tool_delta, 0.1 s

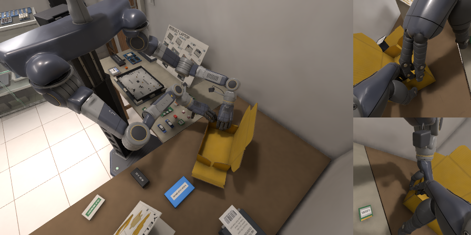R 134 732 586, 21 98 -4, 96 -21 -19, 96, tips 15 -12 123, 21 106 124, 5 119 123, -12 106 122, -27 101 104. L 228 766 556, 0 100 0, 32 0 95, 6, tips 16 -40 122, 21 -61 125, 4 -62 125, -12 -63 122, -27 -63 109. Base. Camera 805, -1 78 62, 100 2 0

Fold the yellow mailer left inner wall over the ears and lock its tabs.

R498495514509500500499t500500500i500499500m499477505l499503499 L500502504500501500494t501495499i500504499m501502500r500501499l499500500 B500500500
